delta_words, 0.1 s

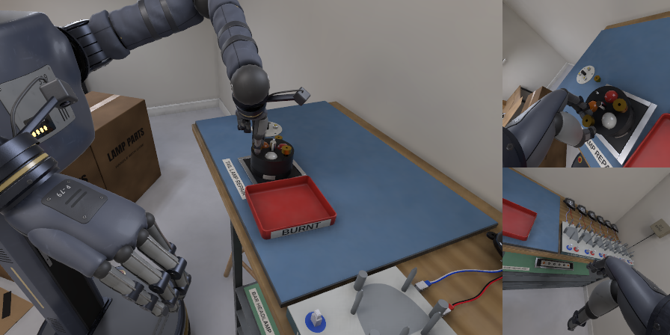R -132 289 195, 0 100 0, 98 0 -18, 96, tips 15 -12 123, 21 106 124, 4 106 125, -13 107 122, -28 104 102. L 20 392 633, 0 100 0, -6 0 -100, 21, tips 15 -28 124, 24 -64 126, 6 -65 125, -10 -42 56, -22 -41 51. Base. Camera 497, 1 59 81, 100 -1 0

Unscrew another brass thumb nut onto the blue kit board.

R right 0 L right 0 cw 25 open 5t499502500i500497500m500498500r500500500l501501501 B500500500
